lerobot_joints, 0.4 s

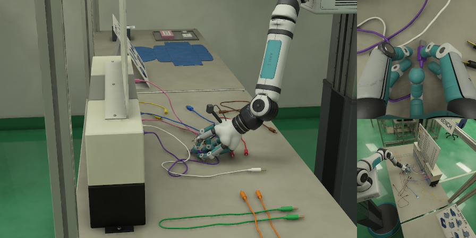R joints -54 97 55 -80 47 -74, 572 404 13, 71 -25 -66, -70 -38 -61, 34, tips 0 -25 147, 23 -7 147, 20 22 141, 13 -17 93, -14 -8 145. Torso joints 970. Base. Camera 844 1965 716, -12 -93 -35, -99 12 0
{"j1.pos": -54.4, "j2.pos": 96.8, "j3.pos": 54.9, "j4.pos": -80.3, "j5.pos": 47.3, "j6.pos": -74.2, "grip.pos": 22, "thumb_x.pos": 0.0, "thumb_y.pos": -24.8, "thumb_z.pos": 146.7, "index_x.pos": 23.0, "index_y.pos": -7.4, "index_z.pos": 146.6, "middle_x.pos": 20.0, "middle_y.pos": 21.6, "middle_z.pos": 140.9, "ring_x.pos": 12.7, "ring_y.pos": -17.1, "ring_z.pos": 93.4, "little_x.pos": -14.3, "little_y.pos": -8.4, "little_z.pos": 145.1, "t1.pos": 970.3, "forward.pos": 0.0, "left.pos": 0.0, "turn_left.pos": 0.0}

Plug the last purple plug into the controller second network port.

{"j1.pos": -54.3, "j2.pos": 97.2, "j3.pos": 54.4, "j4.pos": -80.3, "j5.pos": 47.3, "j6.pos": -74.4, "grip.pos": 19, "thumb_x.pos": 0.0, "thumb_y.pos": -24.8, "thumb_z.pos": 146.7, "index_x.pos": 16.0, "index_y.pos": -5.4, "index_z.pos": 146.6, "middle_x.pos": 6.4, "middle_y.pos": 21.7, "middle_z.pos": 141.9, "ring_x.pos": 12.5, "ring_y.pos": -17.3, "ring_z.pos": 93.7, "little_x.pos": -26.2, "little_y.pos": -10.5, "little_z.pos": 146.5, "t1.pos": 970.1, "forward.pos": 0.1, "left.pos": 0.0, "turn_left.pos": 0.0}
